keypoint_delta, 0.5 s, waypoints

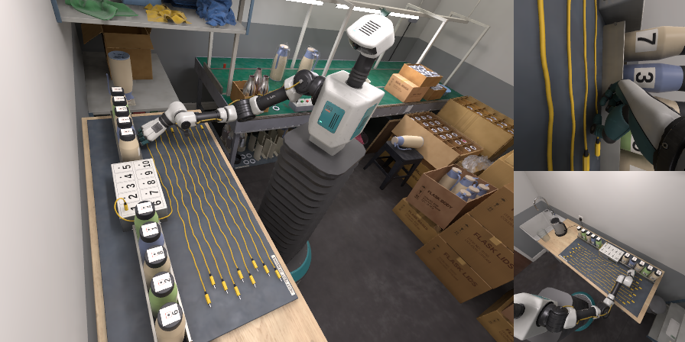R -359 851 975, -59 77 24, -37 0 -93, 9, tips 17 30 106, 18 64 108, 6 43 74, -10 40 66, -21 39 60. Base. Camera 870, 15 68 71, 98 -21 0

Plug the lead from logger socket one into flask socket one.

R502513502498501495502501503t501500500i500500500m500500500r500500500l499500500 B500500500
